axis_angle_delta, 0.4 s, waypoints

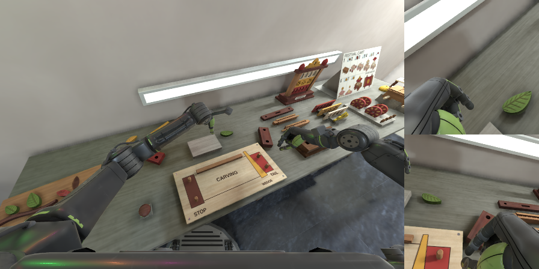R 438 -337 865, -2 38 -93, 100 4 -1, 0, tips 15 38 124, 16 56 126, 6 43 74, -10 40 66, -21 39 60. L 584 -53 831, 3 -22 -97, -100 0 -3, 30, tips 15 -16 124, 15 -78 126, 6 -43 75, -9 -40 66, -21 -39 59. Base. Head 0 49. Camera 100 -3 1328, 66 0 -75, 0 -100 0

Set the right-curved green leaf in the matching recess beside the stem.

right position: 0.0 0.0 0.0; thumb: 0.0 0.0 0.1; index: -0.1 0.0 0.1; middle: 0.0 0.0 0.1; ring: 0.0 0.0 0.0; little: 0.0 0.0 0.0
left position: 2.8 -6.4 -2.1; rotation: -0.07 0.00 1.00 3.3; gripper: 3.0; thumb: 0.0 0.0 0.0; index: -0.1 0.0 0.0; middle: 0.0 0.0 -0.1; ring: 0.0 0.0 0.0; little: 0.0 0.0 0.0
base: 0.0 0.0 0.0
head: 0.0 -0.1
